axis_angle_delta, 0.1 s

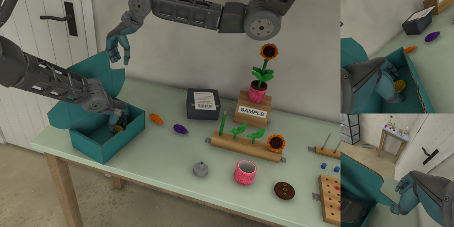R 430 95 998, -17 0 -99, 83 54 -14, 39, tips 15 20 124, 21 74 126, 4 74 125, -12 75 122. L 307 145 803, 0 1 -100, -70 71 1, 52, tips 15 -13 125, 21 -80 125, 4 -80 126, -12 -81 122. Base. Camera -440 314 1452, 71 -35 -61, -40 -91 5

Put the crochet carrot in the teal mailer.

right gripper: 3.9; thumb: 0.0 0.0 0.0; index: 0.0 0.0 0.0; middle: 0.0 -0.1 0.0; ring: 0.0 0.0 0.0
left position: 0.0 0.0 0.3; gripper: 5.2; thumb: 0.0 0.0 0.0; index: 0.0 0.0 0.0; middle: 0.0 0.0 0.0; ring: 0.0 0.0 0.0
base: 0.0 0.0 0.0
